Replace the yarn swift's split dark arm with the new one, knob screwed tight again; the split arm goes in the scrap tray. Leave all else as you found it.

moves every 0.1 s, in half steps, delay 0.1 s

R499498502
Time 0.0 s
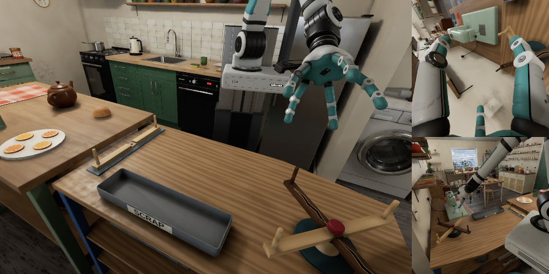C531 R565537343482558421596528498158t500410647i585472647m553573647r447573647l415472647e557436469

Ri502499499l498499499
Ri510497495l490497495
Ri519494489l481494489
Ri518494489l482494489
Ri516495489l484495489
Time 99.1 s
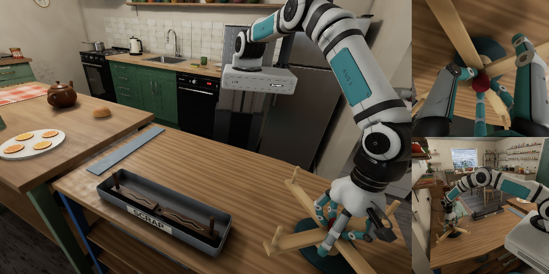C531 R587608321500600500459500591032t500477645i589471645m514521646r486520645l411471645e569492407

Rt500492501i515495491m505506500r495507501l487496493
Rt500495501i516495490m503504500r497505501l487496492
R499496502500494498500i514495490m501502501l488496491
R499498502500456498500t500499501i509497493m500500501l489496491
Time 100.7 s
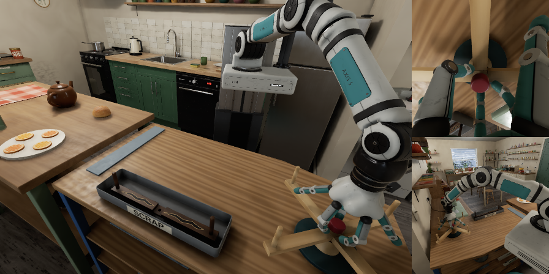C531 R587608321500600500444500417048t500468647i611464631m519526647r482526646l388463630e569492407

R499496502500396500500
R499496502500396500500
R499498502500396500500
R499498502500396500500
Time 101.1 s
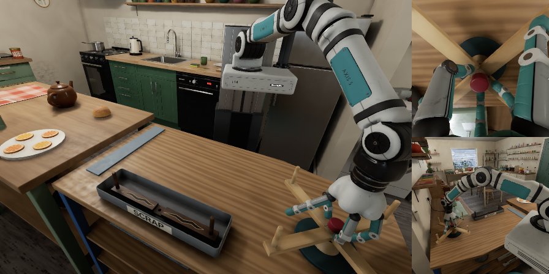C531 R587607321500600500529500404048t500468647i611464631m519526647r482526646l388463630e569492407

R497498503500396500500
R497498503500396500500
R499498502500398498500
R499498502500398500500
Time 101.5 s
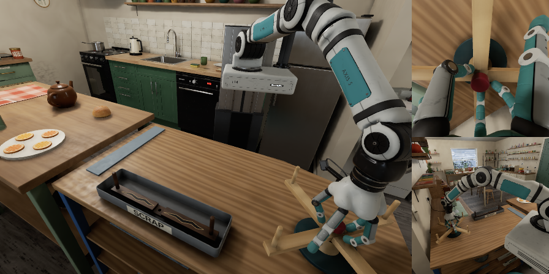C531 R587608321500600500584500445048t500468647i611464631m519526647r482526646l388463630e569492407

R499498502500396500500
R501496504500396500500
R499496502498396500500
R499498502498396500500
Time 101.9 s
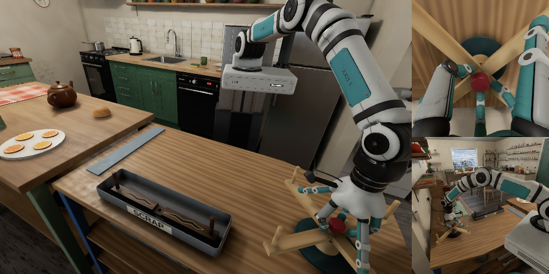C531 R587608321500600500598500521048t500468647i611464631m519526647r482526646l388463630e569492407

R497498503500396500500
R499498502500396500500t500501500i502499498m499499500
R499498502500396500500t500504500m497496500r501497501
R499498502500398500500t500508500m496493500r504494501
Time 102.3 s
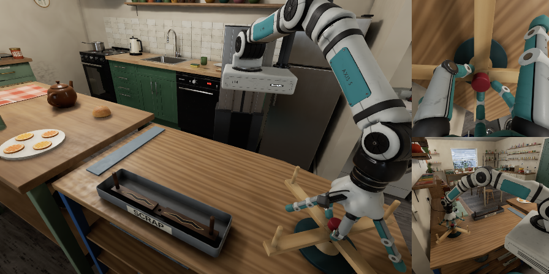C531 R587608321500600500544500590047t500469647i611464631m518525647r482526646l388463630e569492407

R497496505500424498500t500505500m497495500r506492500
R497494507500466498500t500505500m497495500r504495500
Rt500501499m499499499r501499499
Rt500510495i500500499m495494496r504494496l501500501
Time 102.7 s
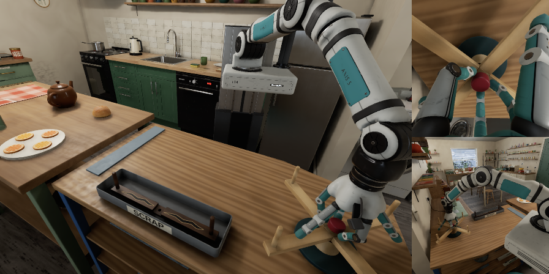C531 R587607321501600500501500600033t500474647i611464631m514519647r486519647l388463630e568491407

R499498504500528500500t500519490i498501502m490487492r509487492l504501503
R497496505500572500500t500526485i495502504m487482488r513482488l507502506
R497496505500598500500t500529482i494502505m486481486r513480486
R499496502500604500500i494502505l506502505
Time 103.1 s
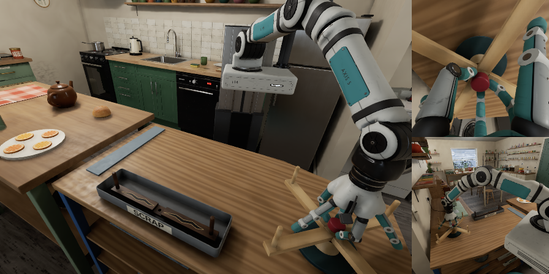C531 R587608321501600500526500597028t500476646i608465634m513517645r488518645l391464633e568491407

R499496502500604500500t500527483i494502505m487483488r512481487l506502505
R499496504502604500500m488483488r511481487l506502505
R497496505502604500500t500526484r511481488l505502504
R497496505500604500500m489484489l502501502
